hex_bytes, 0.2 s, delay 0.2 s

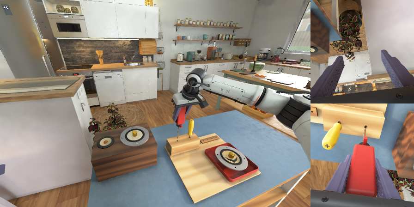R 128 361 551, -12 93 35, -95 0 -32, 42. L -446 292 188, -20 64 74, -97 0 -26, 80. Base. Camera 598, 0 45 89, 100 0 0

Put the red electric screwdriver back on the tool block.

88B805952800800800C0C800800800800800800604800800800
